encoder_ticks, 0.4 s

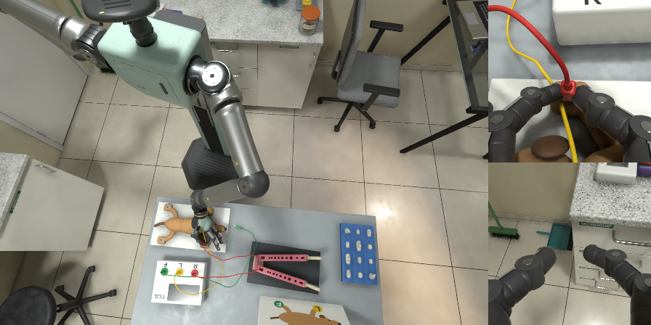R joints 3 110 -104 134 -56 -42 3, -229 -556 252, -75 -39 -53, -47 88 1, 23, tips 0 -21 145, 23 103 129, 0 19 147, -23 102 129. L joints 74 44 -130 102 -10 -65 -138, 563 301 63, 71 27 -66, 26 -96 -10, 6, tips 0 11 142, 23 -77 146, 0 -12 146, -23 -77 146. Torso joints 884. Base. Camera 504 536 1263, -29 -16 -94, -37 93 -4
2085,3303,862,3573,1409,1565,2077,23,0,-21,145,23,103,129,0,19,147,-23,102,129,2890,2553,569,3210,1940,1308,478,6,0,11,142,23,-77,146,0,-12,146,-23,-77,146,884,0,0,2048

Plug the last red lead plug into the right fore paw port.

2085,3306,865,3578,1403,1564,2082,23,0,-21,145,23,103,129,0,19,147,-23,102,129,2888,2558,576,3211,1925,1317,479,0,0,-8,132,23,-77,146,0,22,126,-23,-77,146,882,0,0,2048
